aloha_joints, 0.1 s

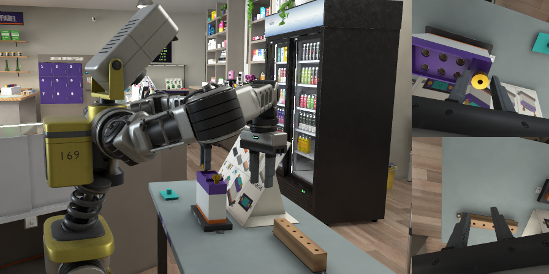R joints 139 70 -124 120 -70 93 32, 349 -301 222, 0 0 -100, -24 97 0, 37. L joints 95 36 -86 114 97 -95 72, 378 108 169, 0 1 -100, 11 99 1, 37. Torso joints 422. Base. Camera -147 -1109 479, 39 91 -16, 92 -40 1
[1.661, 0.636, -1.494, 1.993, 1.690, -1.665, 1.251, 0.34, 2.425, 1.214, -2.164, 2.095, -1.223, 1.631, 0.563, 0.33, 0.422, 0.000, 0.000, 0.000]

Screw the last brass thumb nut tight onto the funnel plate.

[1.665, 0.637, -1.511, 1.992, 1.690, -1.651, 1.727, 0.34, 2.418, 1.216, -2.169, 2.099, -1.230, 1.623, 0.564, 0.33, 0.425, 0.000, 0.000, 0.000]
